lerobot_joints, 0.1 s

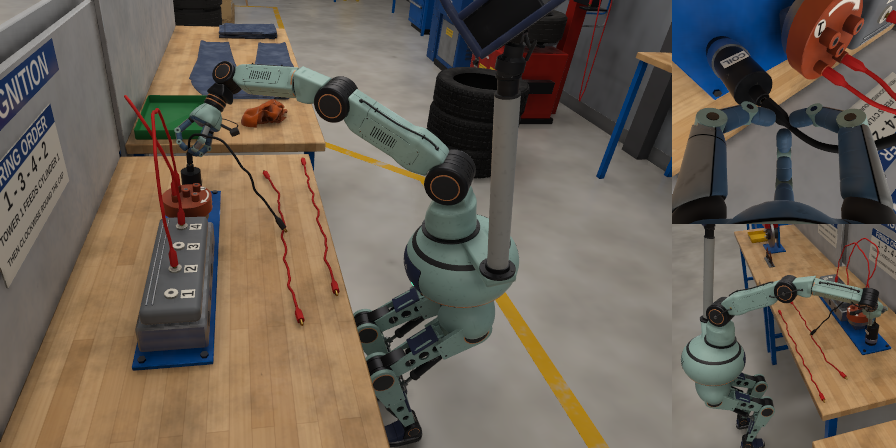R joints 33 50 37 51 78 -87, 672 -231 180, 48 51 -71, 49 52 70, 17, tips 0 -19 133, 13 8 133, -14 8 133. Torso joints 158. Base. Camera 514 1176 834, -17 -82 -54, -98 16 6
{"j1.pos": 33.2, "j2.pos": 49.7, "j3.pos": 37.5, "j4.pos": 50.9, "j5.pos": 78.2, "j6.pos": -87.4, "grip.pos": 12, "thumb_x.pos": 0.0, "thumb_y.pos": -19.1, "thumb_z.pos": 132.9, "index_x.pos": 13.2, "index_y.pos": 7.8, "index_z.pos": 133.4, "middle_x.pos": -13.5, "middle_y.pos": 7.9, "middle_z.pos": 132.8, "t1.pos": 157.6, "forward.pos": 0.0, "left.pos": 0.0, "turn_left.pos": 0.0}

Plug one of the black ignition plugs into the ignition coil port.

{"j1.pos": 33.2, "j2.pos": 49.8, "j3.pos": 37.4, "j4.pos": 50.9, "j5.pos": 78.2, "j6.pos": -87.3, "grip.pos": 10, "thumb_x.pos": 0.0, "thumb_y.pos": -20.0, "thumb_z.pos": 132.9, "index_x.pos": 13.2, "index_y.pos": 7.8, "index_z.pos": 132.4, "middle_x.pos": -8.5, "middle_y.pos": 4.9, "middle_z.pos": 132.8, "t1.pos": 157.6, "forward.pos": -0.2, "left.pos": 0.2, "turn_left.pos": 0.0}
